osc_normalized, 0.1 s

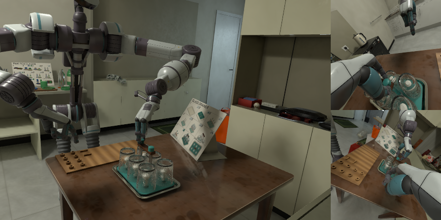R 568 -212 195, 0 -1 -100, -1 100 -1, 0, tips 44 96 117, 40 136 150, 7 50 80. L 593 140 177, 3 -5 -100, -72 69 -5, 12, tips 21 -37 152, 24 -82 154, 9 -55 87. Base. Camera 1494 -330 572, -81 53 -24, 53 85 7

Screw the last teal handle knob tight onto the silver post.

[0.000, 0.000, 0.000, 0.000, 0.000, 0.000, 1.00, 0.000, 0.000, 0.000, 0.000, 0.000, 0.000, 0.000, 0.000, 0.000, 0.000, 0.000, 0.000, 0.000, 0.000, 0.000, 1.00, -0.004, -0.009, -0.003, 0.008, 0.017, -0.002, 0.000, 0.000, 0.000, 0.000, 0.000, 0.000]
